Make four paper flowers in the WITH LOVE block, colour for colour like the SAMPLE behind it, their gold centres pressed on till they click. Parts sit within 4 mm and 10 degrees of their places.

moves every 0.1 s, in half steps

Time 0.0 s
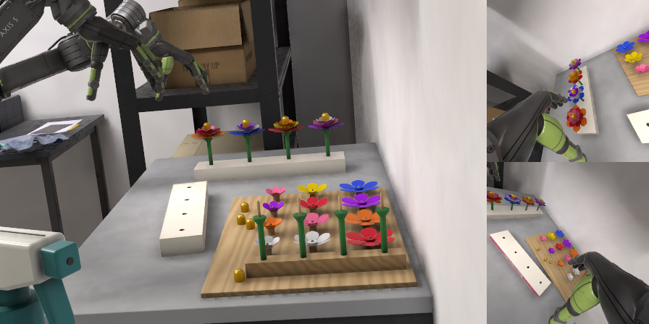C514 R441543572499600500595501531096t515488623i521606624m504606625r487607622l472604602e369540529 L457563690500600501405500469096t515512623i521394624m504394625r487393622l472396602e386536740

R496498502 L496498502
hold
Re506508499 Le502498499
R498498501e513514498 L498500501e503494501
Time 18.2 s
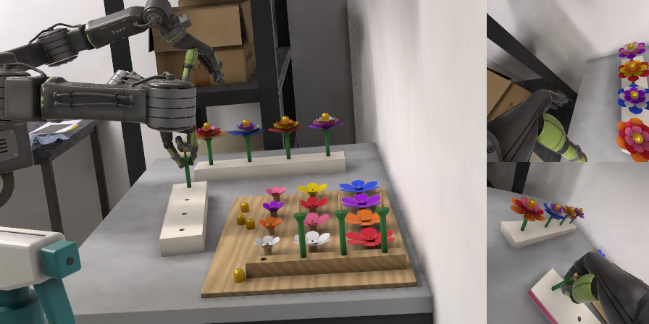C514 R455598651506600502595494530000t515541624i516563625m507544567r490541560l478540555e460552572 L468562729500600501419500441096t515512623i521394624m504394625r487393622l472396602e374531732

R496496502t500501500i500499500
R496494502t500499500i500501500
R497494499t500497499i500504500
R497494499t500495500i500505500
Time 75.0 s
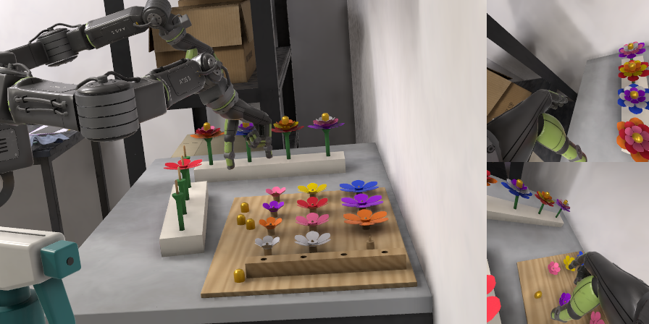C514 R496591615500600501584500555057t515498624i515596625m507543575r490540566l479540559e439545532 L468563729500600501419500441096t515512623i521394624m504394625r487393622l472396602e374531732

R581518475499538498500e524504526 Le503500496
R581518475499538498500
R583516474499538498500
R582520472500538500500
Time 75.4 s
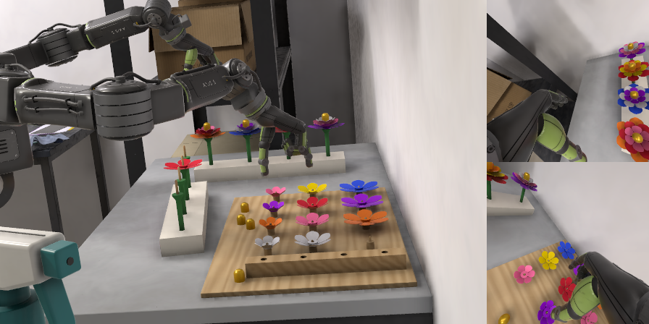C514 R515596610499600500596500529057t515498624i515596625m507543575r490540566l479540559e445547538 L468563729500600501419500441096t515512623i521394624m504394625r487393622l472396602e374531732

R587520472499536498500
R591520472499536498500
R593520471499536498500
R595520471499534498500
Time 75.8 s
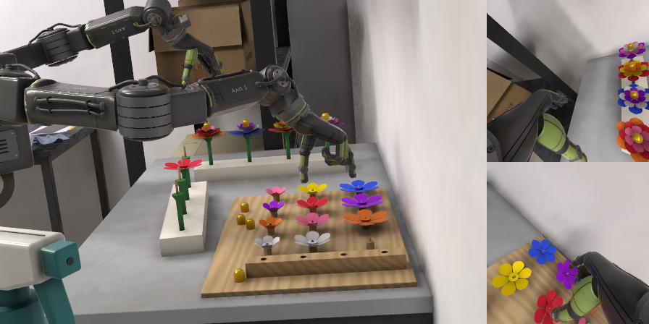C514 R535601603499600500600501503057t515498624i515596625m507543575r490540566l479540559e452550549 L468563729500600501419500441096t515512623i521394624m504394625r487393622l472396602e374531732

R585518473499528498500
R566512480499520498500
R539506489499512498500
R513500496
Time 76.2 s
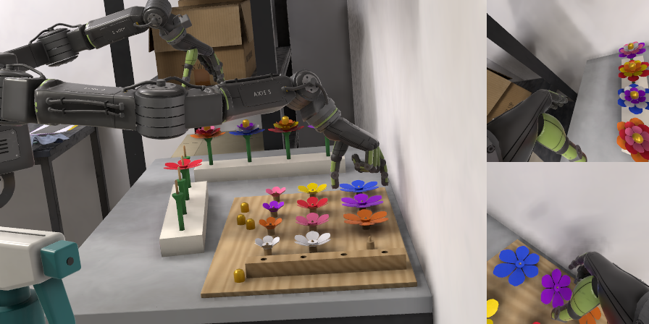C514 R548604600499600500599501489057t515498624i515596625m507543575r490540566l479540559e457552562 L468563729500600501419500441096t515512623i521394624m504394625r487393622l472396602e374531732

R500496500
hold
hold
R498514501499498498500
